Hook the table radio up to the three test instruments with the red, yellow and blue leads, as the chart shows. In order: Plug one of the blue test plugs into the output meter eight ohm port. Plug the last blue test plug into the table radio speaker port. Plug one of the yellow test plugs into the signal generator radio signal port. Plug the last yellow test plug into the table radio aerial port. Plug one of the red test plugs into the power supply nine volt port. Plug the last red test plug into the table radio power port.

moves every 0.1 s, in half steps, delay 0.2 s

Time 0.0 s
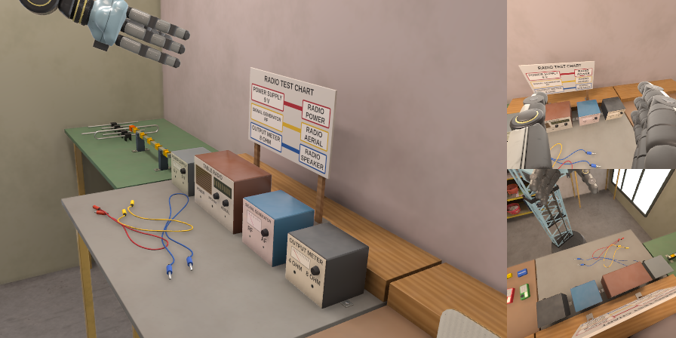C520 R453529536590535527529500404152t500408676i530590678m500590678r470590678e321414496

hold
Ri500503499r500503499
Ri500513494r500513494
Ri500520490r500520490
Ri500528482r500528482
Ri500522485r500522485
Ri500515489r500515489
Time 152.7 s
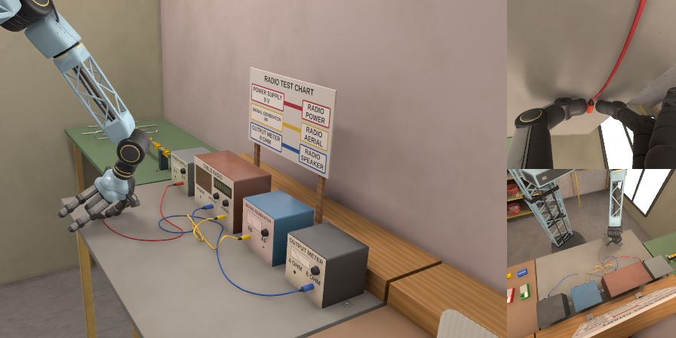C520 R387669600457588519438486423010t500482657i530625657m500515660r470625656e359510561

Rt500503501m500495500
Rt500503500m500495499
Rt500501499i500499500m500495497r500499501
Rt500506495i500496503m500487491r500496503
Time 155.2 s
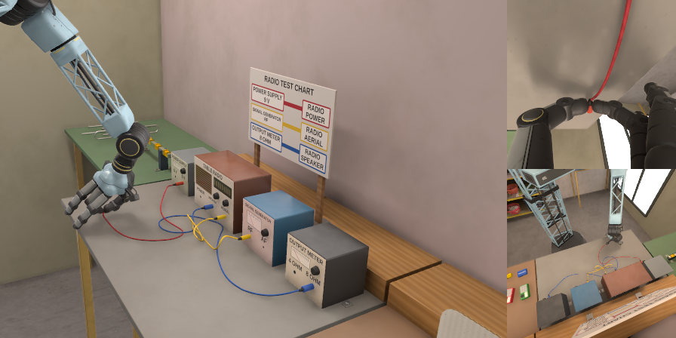C520 R387664600456588518438485423004t500483659i530599675m500511660r470593677e358507561

R504488500500506500500
R508484500498512500500
R516480501498520502500
R520476503496526502500
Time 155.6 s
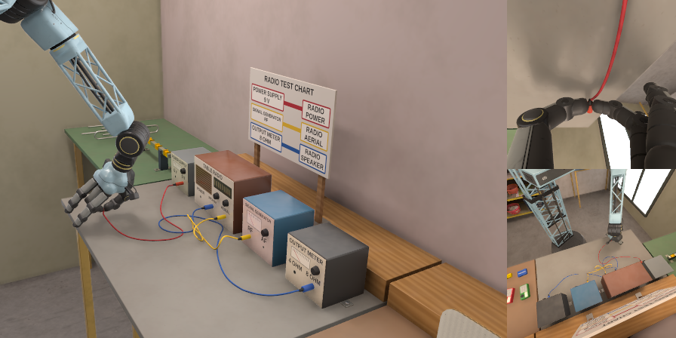C520 R388662600457588520435485426004t500483659i530598675m500511660r470593677e358504561

R530476504496536504500t500508495r500501499
R536474506496544504500t500509494m500486492
R544478504496550506500t500511493m500484490
R546482508496552506500t500512492m500482489r500501500
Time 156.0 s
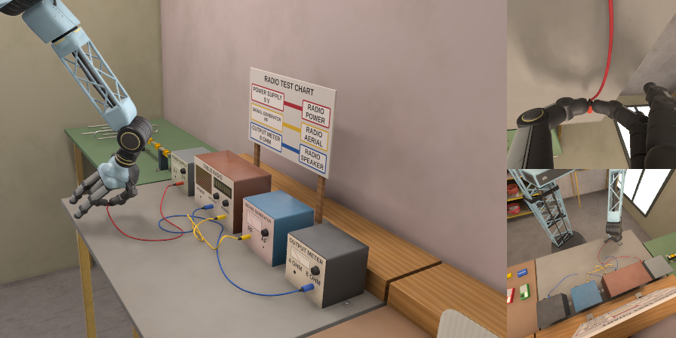C520 R392658601460588526422482440004t500483659i530598675m500511660r470593676e359501560

R547488510496554506500t500513491m500480487
R547492510496556506500t500515490m500478486
R546496508498556508500
R548498508498554508500
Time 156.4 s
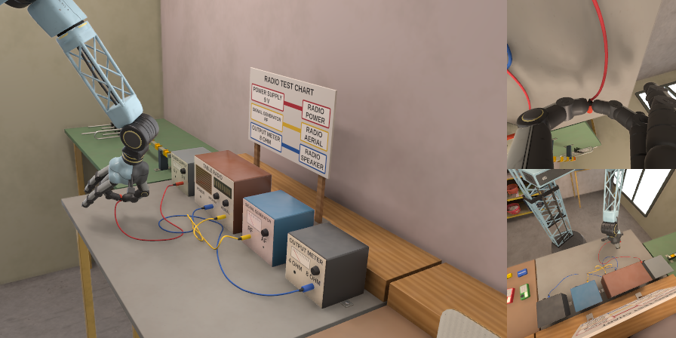C520 R403654603469587539405476479004t500483659i530598675m500511660r470595676e365496557

R549498510500554506500
R547498512500554506500
R547500510500556506500
R548502508502556508500
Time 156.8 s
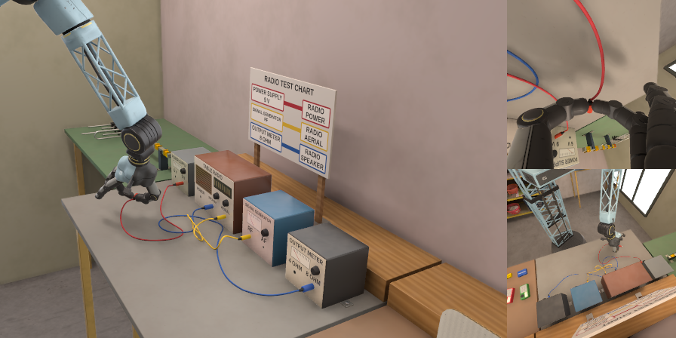C520 R413654605481586548406470516004t500483659i530598675m500511661r470595676e370494556

R545504510504556508500e508500498
R545506510504554506500
R545506512502552504500
R547508512504550504500
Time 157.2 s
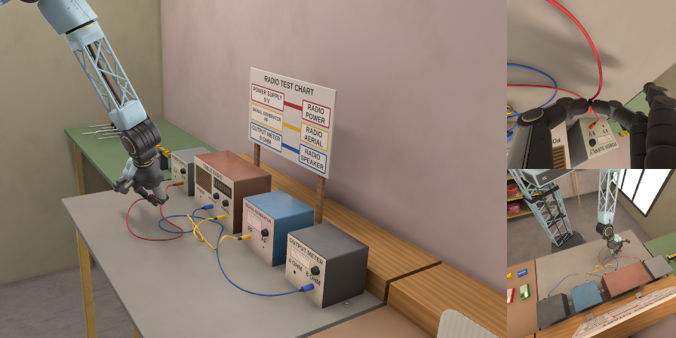C520 R422654607494584554419465547004t500483659i530598675m500511661r470595676e373494555

R547510514504546504500
R545512516504538504500
R545512522504528502500
R545512522502520500500
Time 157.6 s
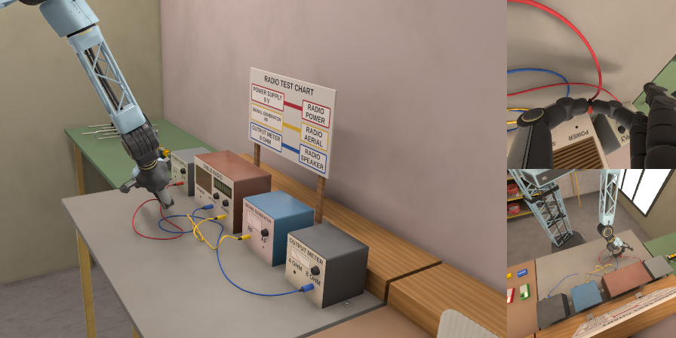C520 R433657610511583555443460572004t500483659i530598675m500511661r470595676e375496554

R541514520502512500500
R537512520500506500500
R531510518t500514491i500499500m500481488r500499500
R527506515t500510493i500498501m500486492r500498501
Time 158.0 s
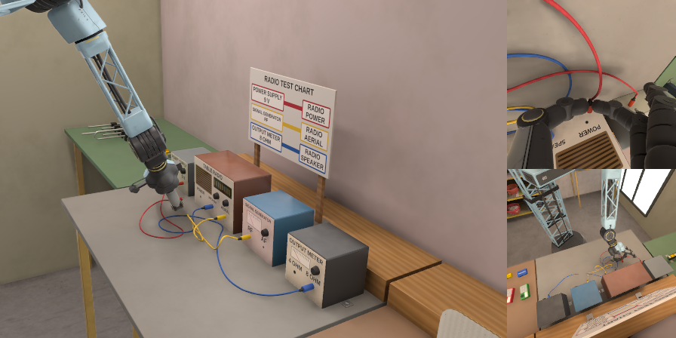C520 R442659614516583554451459577004t500483659i530598675m500511661r470595676e380500554

R516506509t500508495i500498501m500490495r500498501
R508504506i500498501
R504500504i500499500r500501500
hold
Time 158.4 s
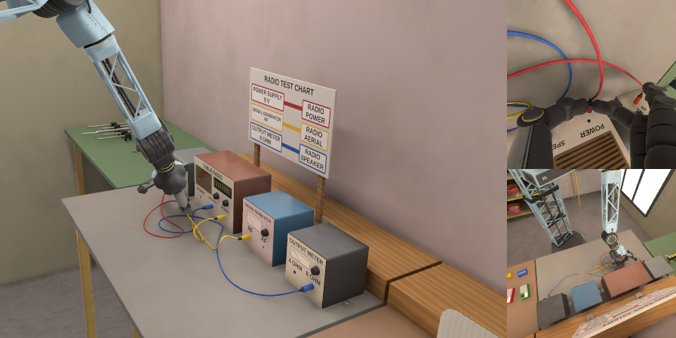C520 R446661617516583554451460577004t500484659i530596676m500511661r470593677e384502553

hold
Rt500507495i500499500m500490494
Ri500508496r500508496
Ri500513493r500513493
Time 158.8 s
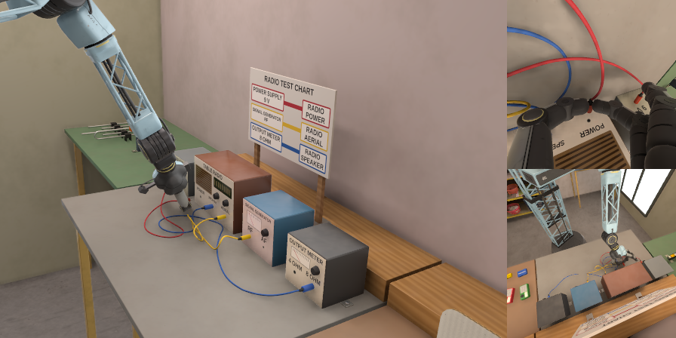C520 R446661617516583554451459577004t500484658i530595676m500511661r470594677e384502553

Ri500513493r500513493
Ri500513492r500513492
Ri500513491r500513491
Ri500512491r500512491
